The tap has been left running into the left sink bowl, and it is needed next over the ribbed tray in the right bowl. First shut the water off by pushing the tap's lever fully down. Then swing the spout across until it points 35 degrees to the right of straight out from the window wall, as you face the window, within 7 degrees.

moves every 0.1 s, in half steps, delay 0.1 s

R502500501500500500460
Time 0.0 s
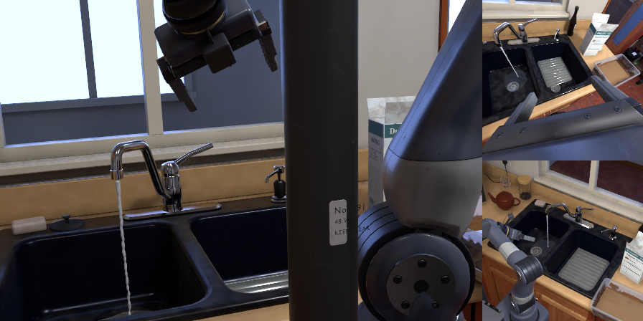C512 R497508435523563574592460506110e567466386

R501502506499504502460
R501504516499508502460
R500508530495516504460
R499512544492524507460
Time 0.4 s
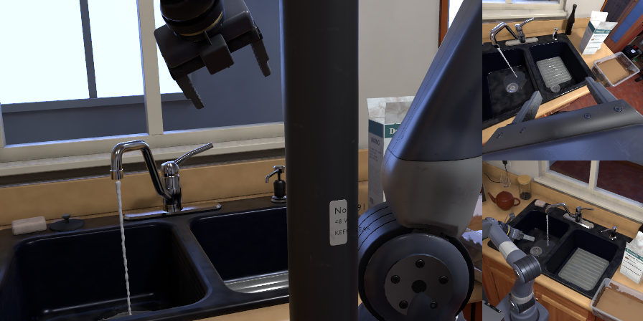C512 R497509437525564573592461502085e566466385

R496516559493530510460
R494518571493532512460
R494522578494534515460
R492524584494534518460
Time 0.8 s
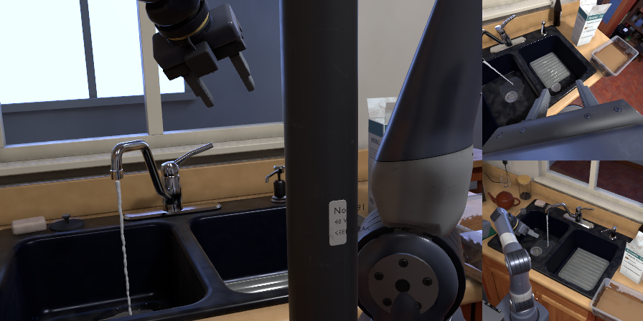C512 R496512450535571561593468483049e555464383

R490524590494532521460
R488524596495530524464
R488526599498528526500
R488526603500528527500
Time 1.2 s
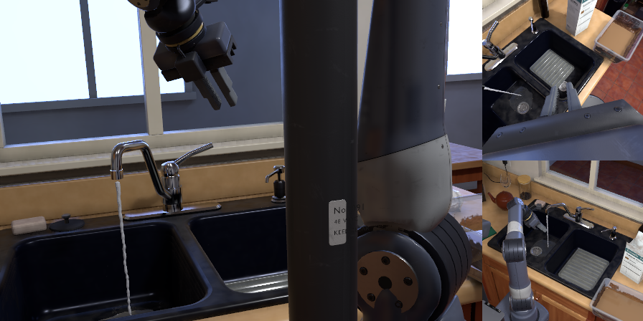C512 R493518470537579549591482462013e540463389

R486526605501526528500
R484528608504524531500
R483528610506522532500
R481526608507520530500
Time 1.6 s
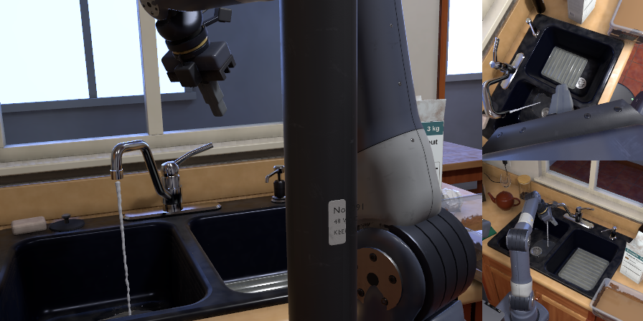C512 R490524493528586543583501445000e529465402

R481524608507520530500
R482524611509518532500
R483526612510518533500
R482526611510518533500
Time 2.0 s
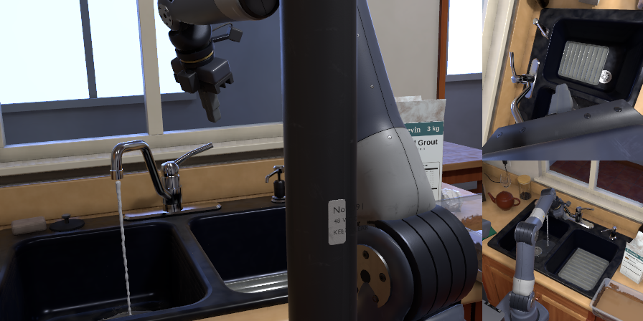C512 R486530521513588545570525433000e521472422

R481526608512516531500
R482528611513516532500
R481528608513514532500
R481528608513514532500
